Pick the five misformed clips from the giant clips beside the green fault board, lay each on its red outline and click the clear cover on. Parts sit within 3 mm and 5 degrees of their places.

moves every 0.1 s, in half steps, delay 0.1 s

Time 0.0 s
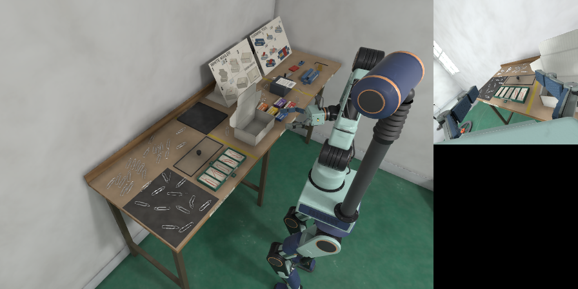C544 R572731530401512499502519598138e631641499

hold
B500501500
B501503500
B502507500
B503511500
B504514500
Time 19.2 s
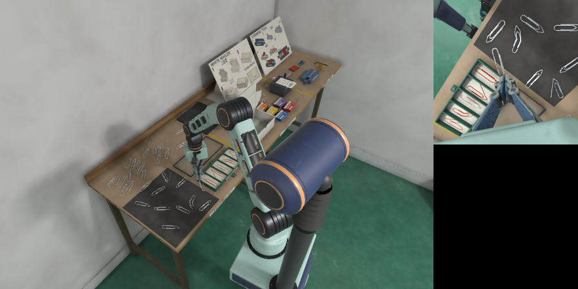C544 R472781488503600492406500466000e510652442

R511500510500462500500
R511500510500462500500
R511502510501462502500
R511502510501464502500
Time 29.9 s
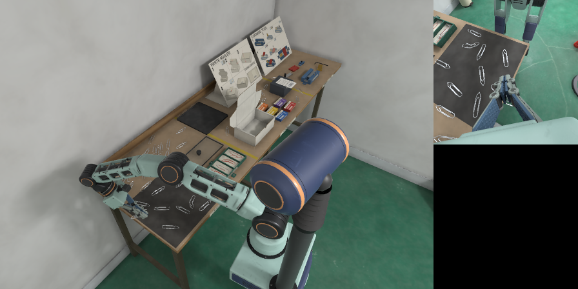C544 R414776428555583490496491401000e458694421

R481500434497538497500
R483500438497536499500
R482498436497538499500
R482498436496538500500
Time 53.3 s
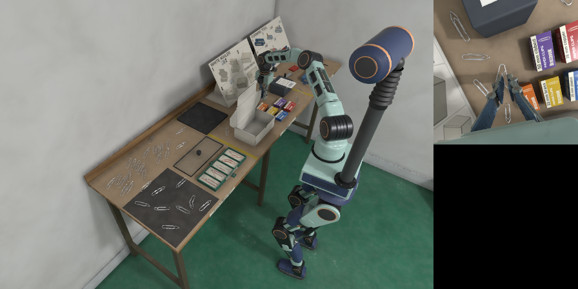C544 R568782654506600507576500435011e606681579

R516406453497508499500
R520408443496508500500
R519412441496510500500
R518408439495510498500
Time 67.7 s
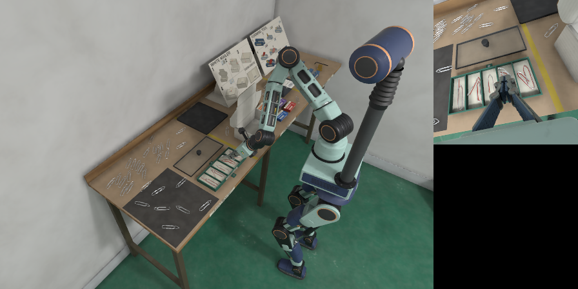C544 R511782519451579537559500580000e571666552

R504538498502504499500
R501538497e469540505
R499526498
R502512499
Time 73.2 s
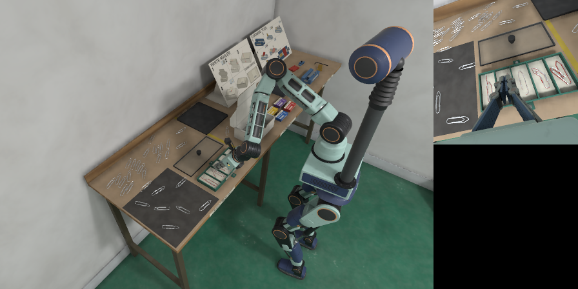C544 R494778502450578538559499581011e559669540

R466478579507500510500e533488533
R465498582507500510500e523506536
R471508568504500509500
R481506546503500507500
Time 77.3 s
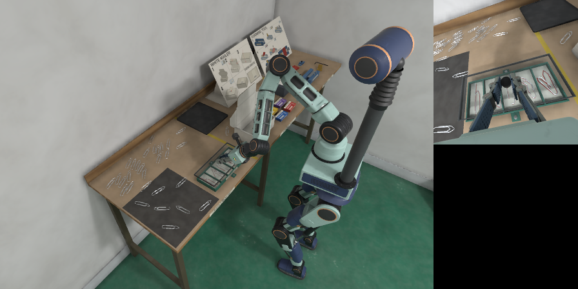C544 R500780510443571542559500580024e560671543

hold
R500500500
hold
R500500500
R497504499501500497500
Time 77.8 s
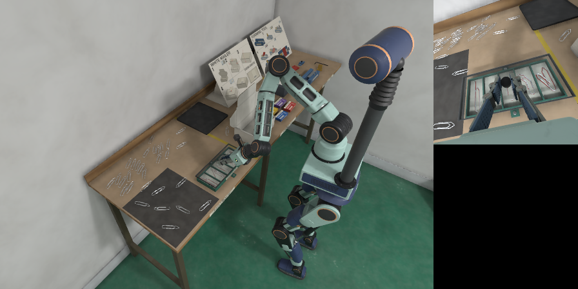C544 R501780510443571542559500580024e560672543

R495506498500500496500
R495508498499500494500
R496508500500500496500
R497508499501500497500
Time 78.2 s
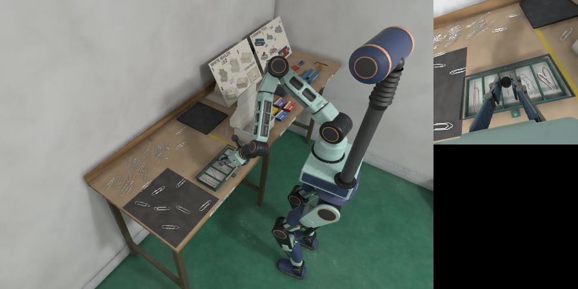C544 R500782510446573542560498580024e559672543

R500510500
R503506501
R507502501
R507502501
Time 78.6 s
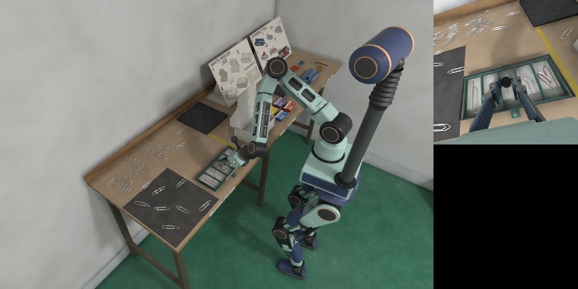C544 R500783510446573542560498580024e558673543

R504502500
R502502499501500502500
R502504499502500504500
R502506499502500504500
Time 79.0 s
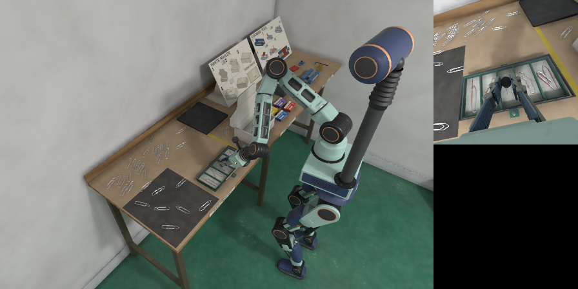C544 R501784510445572543559498580024e557674542

R502506499500500504500
R500508500
R500512500
R500514500
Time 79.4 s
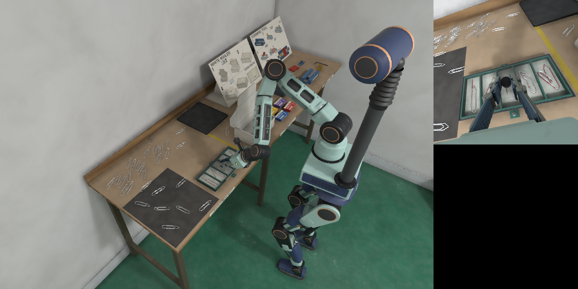C544 R501785510443570542559500581024e556676542

R500520500
R500524500
R499528498
R498502501498500496500
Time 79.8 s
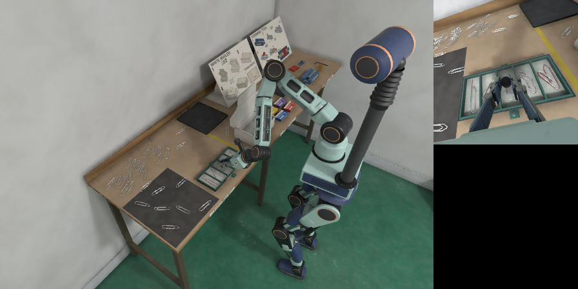C544 R501785510442569544559499580024e555677541

hold
hold
hold
hold
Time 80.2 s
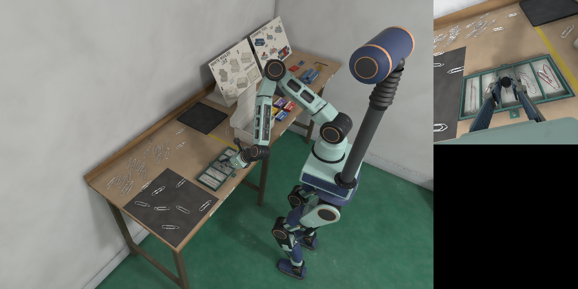C544 R501785510443570543559499580024e556676542

hold
R499496498499500498500
R499492498
hold
R499492498503500501500
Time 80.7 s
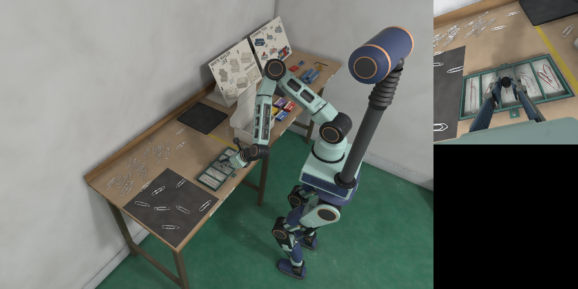C544 R501785510444571542560499580024e557675542

R499494498
R500498500
hold
hold
R500498500500500500526
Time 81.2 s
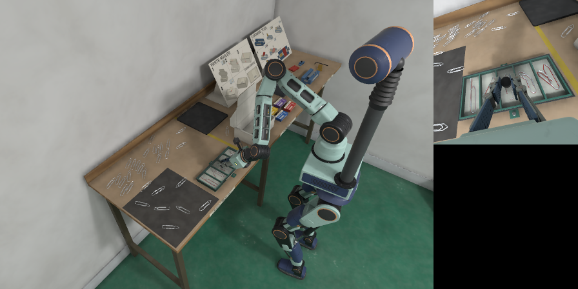C544 R501785510444571543560499580024e556675542

hold
hold
hold
hold
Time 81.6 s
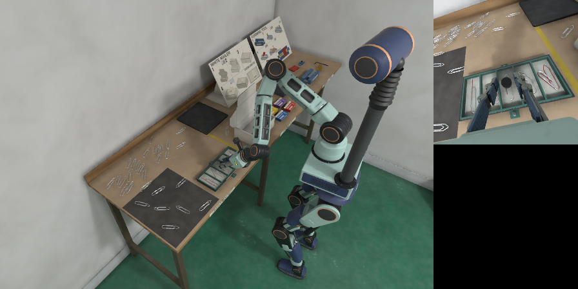C544 R501785510444571543560499580050e556675542

hold
hold
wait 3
R500490500
R501474497
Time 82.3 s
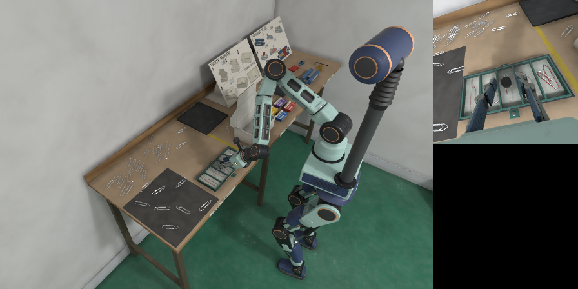C544 R501784510444571543560499580050e557674542

R506454495
R517436488
R527426481e542444490
R533428476e542446486
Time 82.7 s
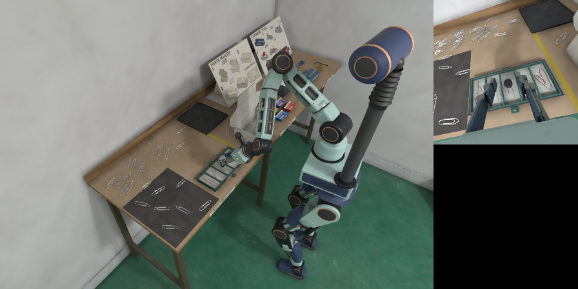C544 R504771507444571542559499580050e564664540

R530444480e533456485
R525460482e525470487
R515476489
R506490495
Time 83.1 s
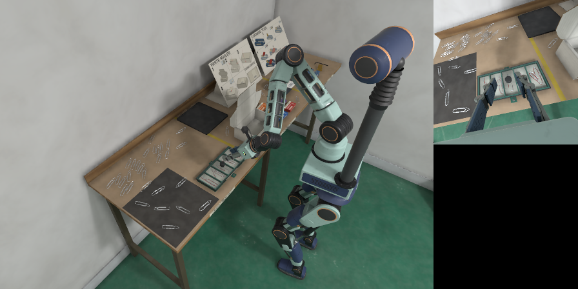C544 R510761503444571542560499580050e571656538

hold
hold
hold
hold
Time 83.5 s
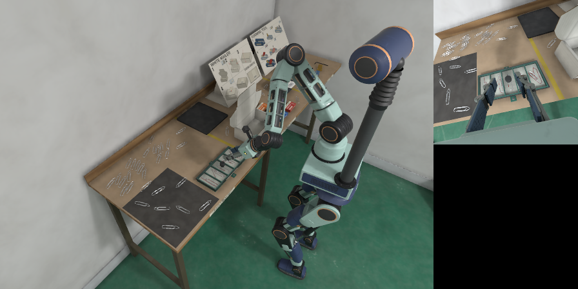C544 R510761503444571543560499580050e571656538

hold
hold
hold
hold
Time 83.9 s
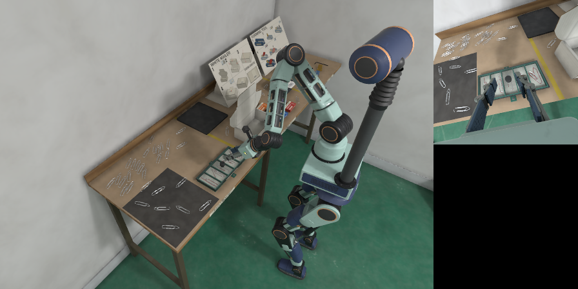C544 R510761503444571543560499580050e571656538

done
